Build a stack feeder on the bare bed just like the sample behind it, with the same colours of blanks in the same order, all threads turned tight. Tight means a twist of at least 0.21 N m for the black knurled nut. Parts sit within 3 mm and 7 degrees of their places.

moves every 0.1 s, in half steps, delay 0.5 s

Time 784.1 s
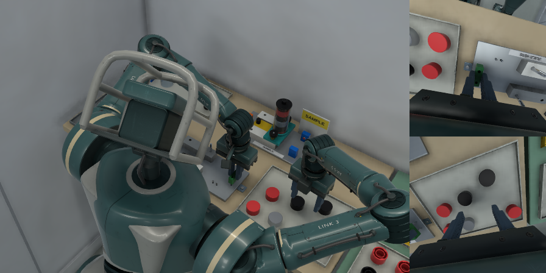C547 R574779457500600500576500435062e596698390 L527784484500600500419500559015e470706526

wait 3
L498502501
hold
L498504501
L498508501
L498510501
L500512500
L500512500
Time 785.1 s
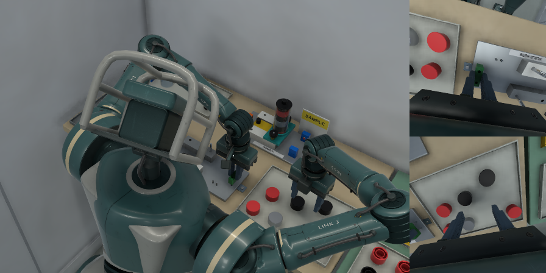C547 R574779457500600500576500435062e596698390 L527785484500600500419500559015e470706526

L500512500e504500498
L499512498498500501500
L499512498
hold
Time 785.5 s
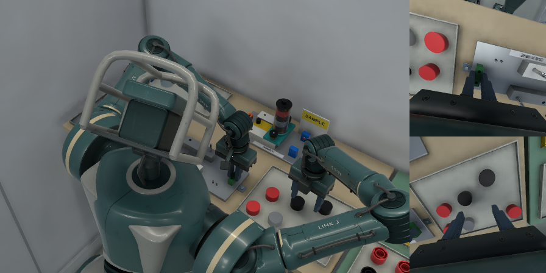C547 R574779457500600500576500435062e596698390 L527786485500600500419500559015e470706526

L497504499
hold
hold
L500500500500500500500
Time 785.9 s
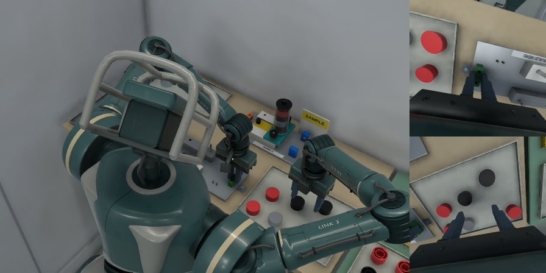C547 R574779457500600500576500435062e596698390 L527789485500600500419500559015e470707526

hold
hold
hold
L500500500500500500510
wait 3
L500494500
L500482500
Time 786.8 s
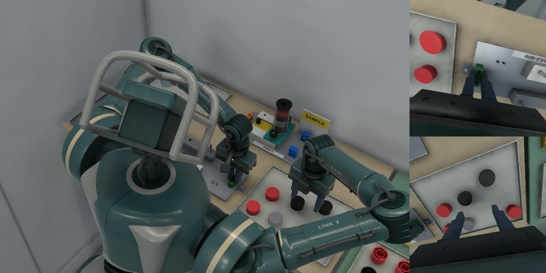C547 R574779457500600500576500435062e596698390 L527789485500600500419500559016e470708526

R497500503 L495468504
R489500509 L485454515500504500500
R475500517 L467448534500508500503
R457500531 L442450564500512500500
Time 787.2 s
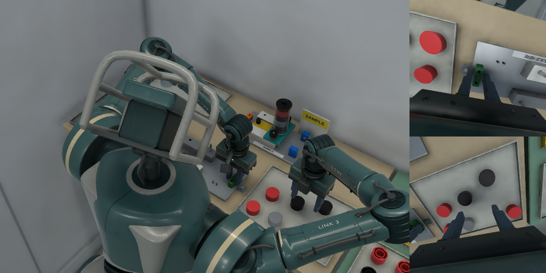C547 R574779457500600500576500435062e596698390 L527789485500600500419500559025e470708526

R443502544 L420458584501516502500
R434506550499498498500 L411466597501518502500
R438510548e472494573 L405476599501516502503
R449514539 L402482602501516502500
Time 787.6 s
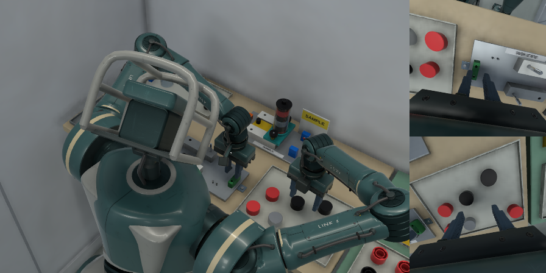C547 R572779459500600500576500435062e596698391 L525782487500600500420500560025e467705527

R464516528 L402486602499516503500e371516487
R480518515 L405488603501516502500
R493516505 L403492604501514502504
L402496602501514502500
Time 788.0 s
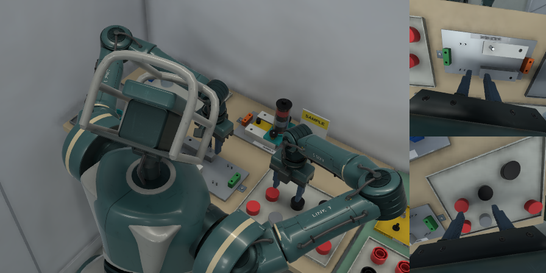C547 R560780467500600500577500436062e593697403 L509773504500600500428500569031e445702531

L400498603501514502500
R500500500 L402500602501516502500
L401504605501516502500
L403508604501516502500
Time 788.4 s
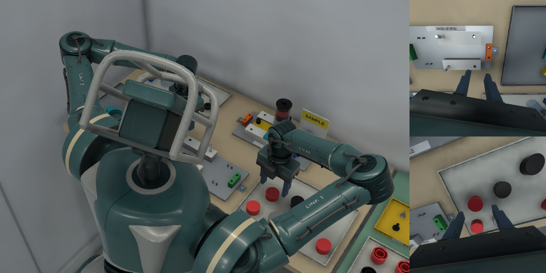C547 R553783472500600500577500436062e589698413 L489770525500600500436501577034e417706529

L404512602502516504503
L410516595501516502500
L419520585501516502500e495498493
L436526569501514502500e500498500
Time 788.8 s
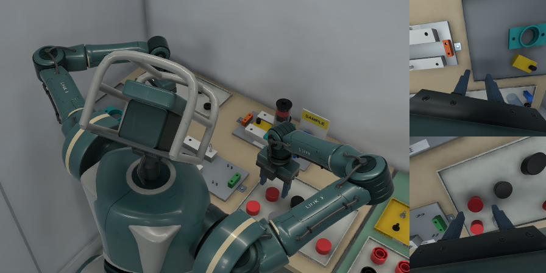C547 R553784472500600500577500436062e589698413 L469770547501600499445501583035e400713523

L458524548503512501500e503500503
L478526525
L492520512
hold
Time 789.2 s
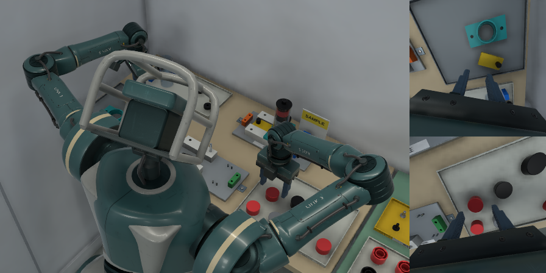C547 R553784472500600500577500436062e589698413 L448774569500600499456501590038e393717519

L501504502
hold
hold
hold
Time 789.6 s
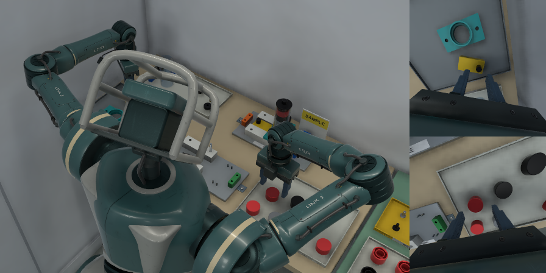C547 R553784472500600500577500436062e589698413 L442778575500600499460501592038e393717519

R502510504500500500497
R501522506500500500494
R501534508
R501538508
R501532506
R499522503
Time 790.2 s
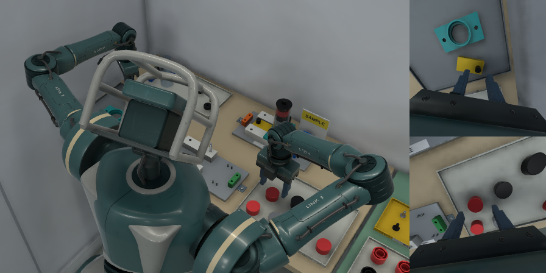C547 R553784472500600500577500436062e589698413 L442779576500600500460500592038e393717519

hold
hold
hold
R500500500500502500475
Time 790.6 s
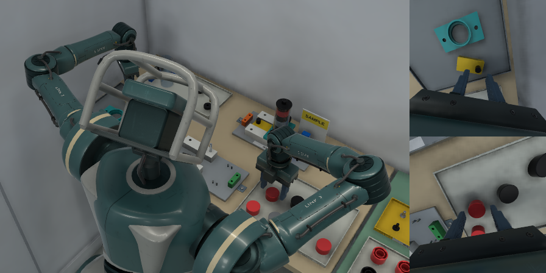C547 R554791474500600500577500436056e589703416 L442779576500600500460500592038e393717519

hold
hold
hold
hold
hold
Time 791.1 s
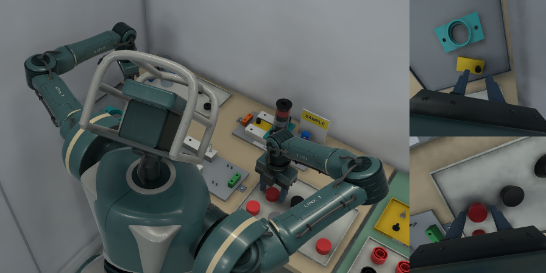C547 R553793474500600500577500436056e589704416 L442779576500600500460500592038e393717519

R500500500500500500491
hold
hold
R500490500
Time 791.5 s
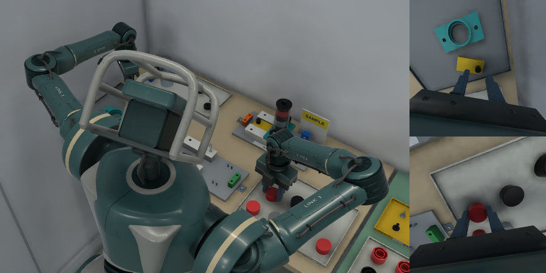C547 R553793474500600500576500435038e589704417 L442779576500600500460500592038e393717519

R498476501
R484462509500498500500
R465456519
R437454535500496500500
R414456549500496500500e448476561
R400464556500496500500
R393470561502496499500
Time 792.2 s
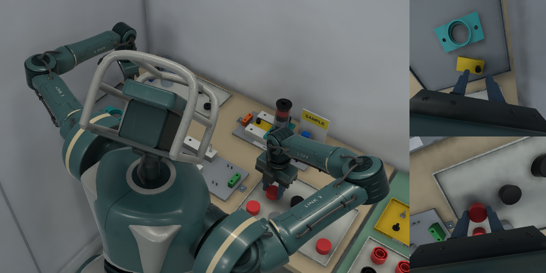C547 R553789474500600500576500435038e589702416 L442779576500600500460500592038e393717519

R392480559502496499500
R392486559500496500500
R398494556500496500500e416512564
R413502550502496499500e422514553
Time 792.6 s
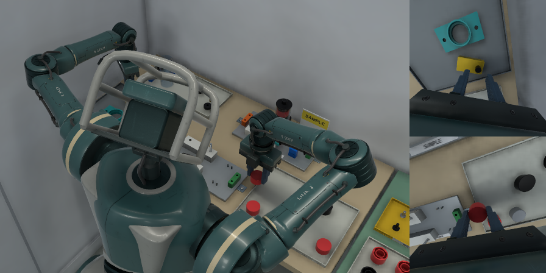C547 R536779484500600499578500438038e579697428 L442779576500600500460500592038e393717519

R433514537503496501500e439514537
R453524527e455520528
R476526515
R490520507
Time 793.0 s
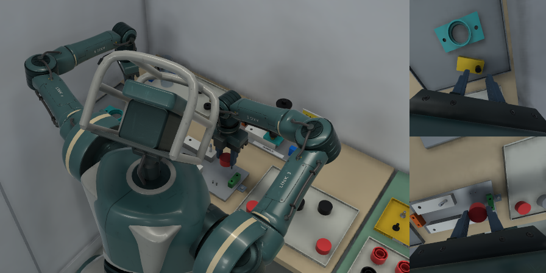C547 R517776494500600499580499440038e567698439 L442779576500600500460500592038e393717519

R501512502
hold
R500504500
R500502500
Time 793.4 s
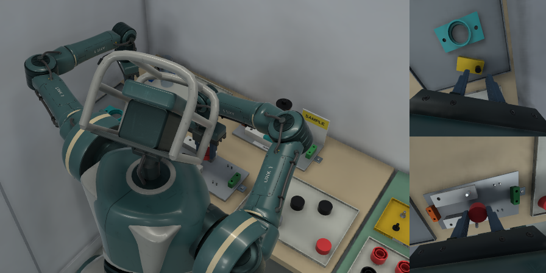C547 R504780501500600500581500441038e553701448 L442779576500600500460500592038e393717519

hold
hold
hold
R498500501
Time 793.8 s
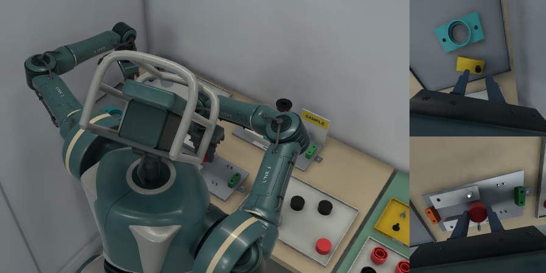C547 R503782502500600500581500441038e552703449 L442779576500600500460500592038e393717519

R495502504
R492502508
R493506505
R496508502
R500510500
R501510502
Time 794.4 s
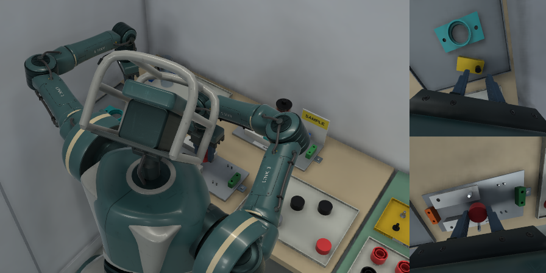C547 R503782502500600500581500441038e552703449 L442779576500600500460500592038e393717519

R501512502
R500512500
R499512498
R500510500
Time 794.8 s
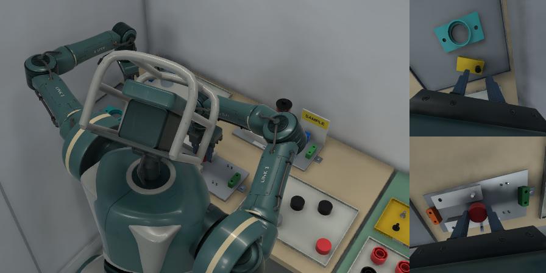C547 R502783503500600500581500441038e551705450 L442779576500600500460500592038e393717519

R500510500
R500512500
R500512500
R500512500
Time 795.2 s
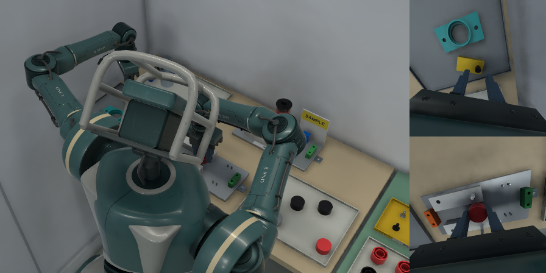C547 R502786503500600500581500441038e550706450 L442779576500600500460500592038e393717519

R500510500
R500510500
R500510500
R500510500
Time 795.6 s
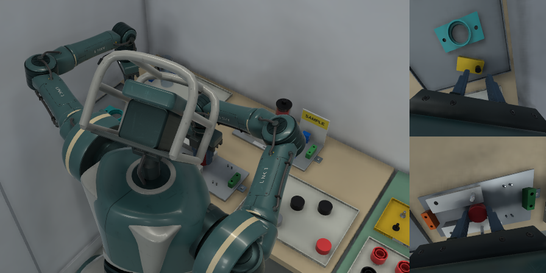C547 R502788503500600500581500441038e550707451 L442779576500600500460500592038e393717519

R500506500
R500504500
hold
hold
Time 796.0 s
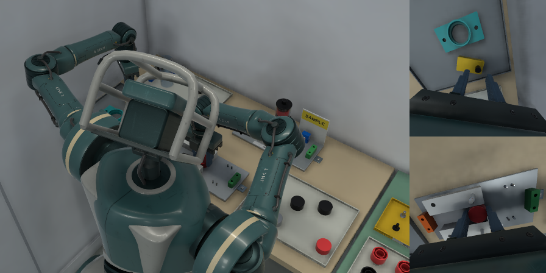C547 R502790503500600500581500441038e550709451 L442779576500600500460500592038e393717519

R500500500
hold
hold
hold
R500500500500500500511
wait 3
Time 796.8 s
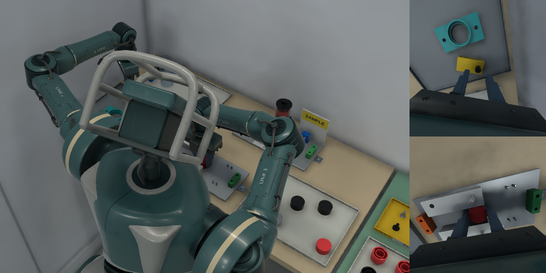C547 R502791503500600500581500441038e550709451 L442779576500600500460500592038e393717519

R500498500
R500488500
R500476500
R501466497
R509462490500506500500
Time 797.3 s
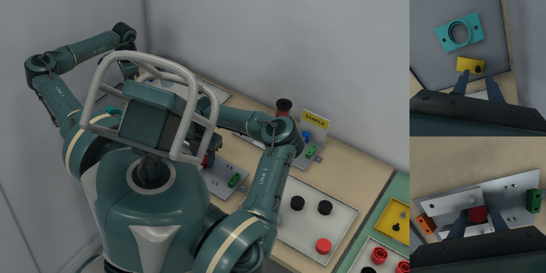C547 R502791503500600500581500441049e550709451 L442779576500600500460500592038e393717519

R530464474500522500500
R555470455500536500504
R577474435500546500500
R590478421500550500500
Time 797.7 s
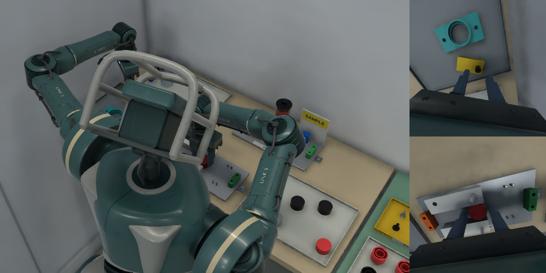C547 R502788503500600500581500441049e550708451 L442779576500600500460500592038e393717519

R596482414500550500500e583452419
R600486412500548500504e577456411
R600490412500546500500e572466404
R600494412498544501500e568476399
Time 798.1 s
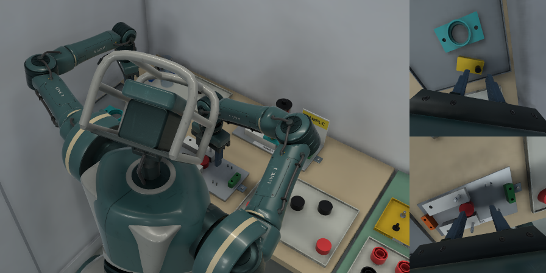C547 R510781496500600500569500428053e557701446 L442779576500600500460500592038e393717519

R600496412497544499500
R600496412497544499504
R600500412498546501500
R600502412498546501500
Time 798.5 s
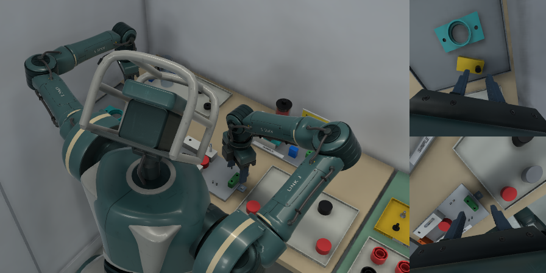C547 R530777479500600501540501408057e574692430 L442779576500600500460500592038e393717519

R599506410497546499500e544540368
R596508414499546498500e538566364
R589514419497546499500e527574374
R581516429497544499500e511560389
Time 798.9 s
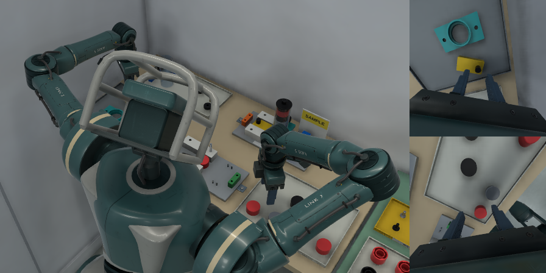C547 R550776461500600501510501400061e587688408 L442779576500600500460500592038e393717519

R566520441497540499500e502552417
R549522457499532498500e497540442
R528522475499520498500
R513520490
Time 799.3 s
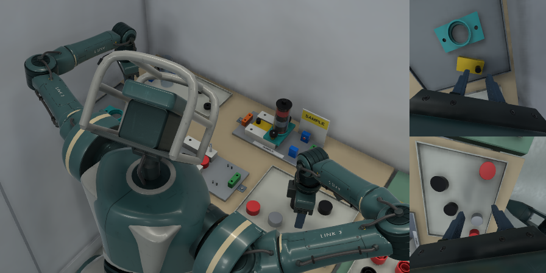C547 R572778441500600501472501404061e597699373 L442779576500600500460500592038e393717519

R504512498
R502504499500500500500
R500502500
hold
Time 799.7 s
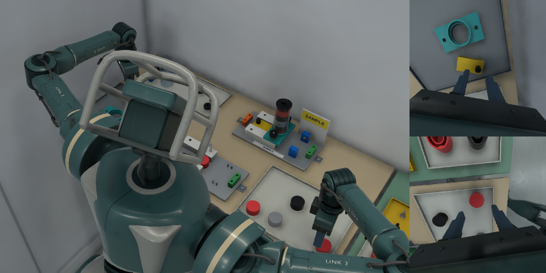C547 R583781432500600501452501413061e597707361 L442779576500600500460500592038e393717519

hold
hold
R502508499
R504520498500500500495
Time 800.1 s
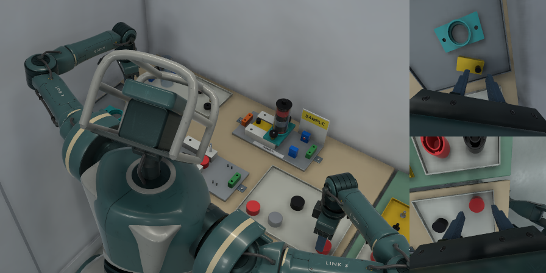C547 R584783431500600500450500413061e597708360 L442779576500600500460500592038e393717519

R506532499
R506538499
R504532498e503522503
R502520499e502520504
R502510499e500512500
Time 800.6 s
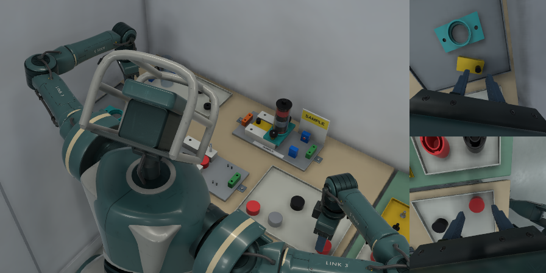C547 R584784432500600500450500413061e597709360 L442779576500600500460500592038e393717519

hold
hold
R500498500500500500475
R500500500
